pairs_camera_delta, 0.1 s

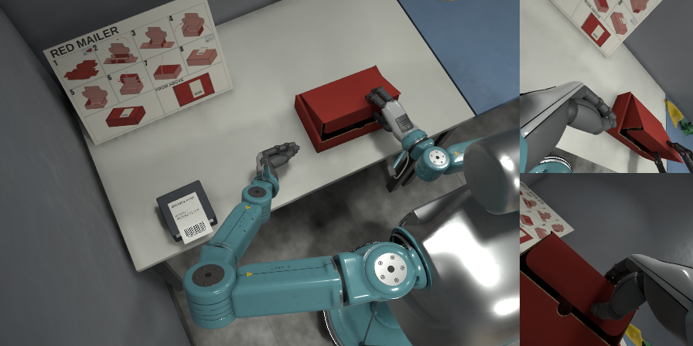R 295 -175 1358, -37 -40 84, -31 -79 -52, 39, tips 14 18 124, 22 73 125, 4 72 125. L 81 -61 1301, 79 -46 42, 57 27 -78, 0, tips 15 -40 124, 21 -51 126, 4 -48 125. Base. Camera 2122, 0 -34 -94

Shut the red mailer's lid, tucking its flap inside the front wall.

R: position x=+1 y=+10 z=+12 rotation rx=+5.2 ry=-3.0 rz=+0.5 grip=-15 thumb thumb_x=+1 thumb_y=+5 thumb_z=+0 index index_x=+0 index_y=-5 index_z=-1 middle middle_x=+0 middle_y=-2 middle_z=-1 | L: position x=-1 y=+0 z=+0 rotation rx=-0.1 ry=+0.0 rz=+0.0 thumb thumb_x=+0 thumb_y=-3 thumb_z=-1 index index_x=+0 index_y=+3 index_z=-1 middle middle_x=+0 middle_y=-1 middle_z=+0 | base forward=+0 left=+0 turn_left=+0.0
